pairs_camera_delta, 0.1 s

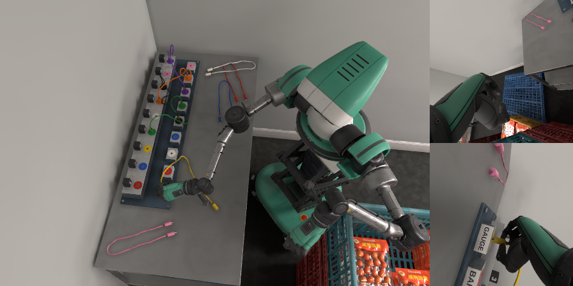R -230 187 1473, -62 -29 72, -72 57 -39, 1, tips 14 36 105, 18 59 108, 7 45 63, -10 43 56, -22 41 51. L 275 334 1113, 13 70 70, 90 -37 21, 11, tips 17 -28 106, 18 -65 108, 6 -44 74, -10 -40 66, -22 -39 60. Base. Camera 1412, -2 -52 -86

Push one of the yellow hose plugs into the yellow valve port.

R: position x=+2 y=+8 z=+13 rotation rx=-2.1 ry=-2.0 rz=+1.2 grip=-1 thumb thumb_x=+8 thumb_y=+25 thumb_z=-19 index index_x=+7 index_y=-27 index_z=-22 middle middle_x=+0 middle_y=+0 middle_z=+0 ring ring_x=+0 ring_y=+0 ring_z=+0 little little_x=+1 little_y=-1 little_z=+1 | L: position x=-1 y=+1 z=+0 grip=+1 thumb thumb_x=+0 thumb_y=+1 thumb_z=+0 index index_x=+0 index_y=+0 index_z=+0 middle middle_x=+0 middle_y=-1 middle_z=+0 ring ring_x=+0 ring_y=+0 ring_z=+0 little little_x=+1 little_y=+0 little_z=+1 | base forward=+0 left=+0 turn_left=+0.0
